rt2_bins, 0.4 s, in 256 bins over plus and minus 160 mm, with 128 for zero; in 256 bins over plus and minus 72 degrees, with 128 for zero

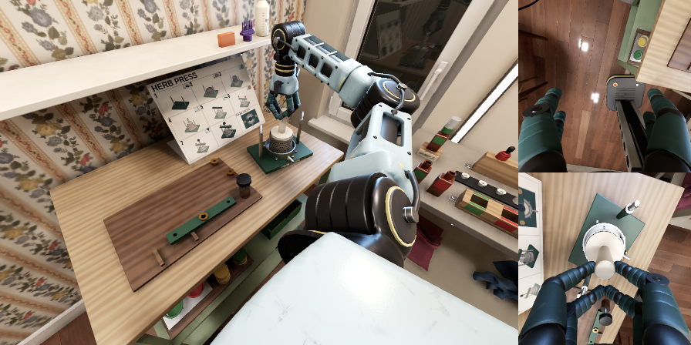R 377 -615 191, 0 0 -100, -100 -4 0, 19, tips 19 -17 130, 19 18 130, -19 6 127, -19 -5 127. L 387 239 246, 0 0 -100, 0 -100 0, 112, tips 19 66 131, 19 -66 131, -19 -66 131, -19 66 131. Base. Head -56 47. Camera 98 -68 549, 38 -57 -73, -83 -56 0

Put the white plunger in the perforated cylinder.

0 128 128 122 128 128 128 244 128 128 128 128 128 128 128 128 128 128 128 128 128 128 128 128 128 128 0 128 128 128 128 128 128 128 128 128 128 128 128 128 128 128 128 128
